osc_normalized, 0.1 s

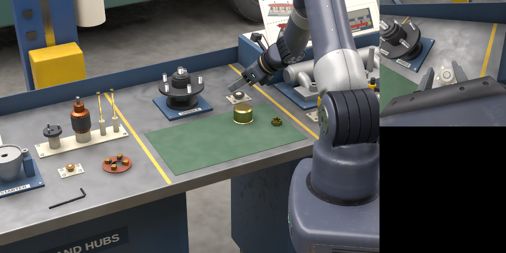R 347 -521 50, 70 -27 -66, -36 -93 0, 47. Base. Camera 181 1178 910, 16 -85 -51, -99 -16 -4

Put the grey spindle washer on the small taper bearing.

[-0.009, -0.004, -0.008, 0.000, 0.000, 0.000, 0.15, 0.000, 0.000, 0.000]
